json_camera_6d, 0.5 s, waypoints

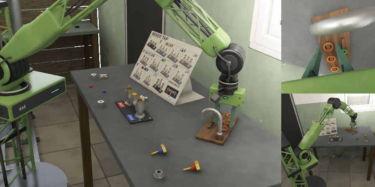R 294 109 1205, 0 91 41, -89 -19 42, 42. Base. Camera 616, 0 -92 -40
{"arm": {"position": [0.294, 0.109, 1.205], "rotation": [-0.458, 0.360, -0.812, -0.889, -0.186, 0.419], "gripper": 0.042}, "base": [0.000, 0.000, 0.000]}

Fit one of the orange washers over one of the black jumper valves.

{"arm": {"position": [0.294, 0.125, 1.213], "rotation": [-0.458, 0.360, -0.813, -0.889, -0.186, 0.419], "gripper": 0.042}, "base": [0.000, 0.000, 0.000]}
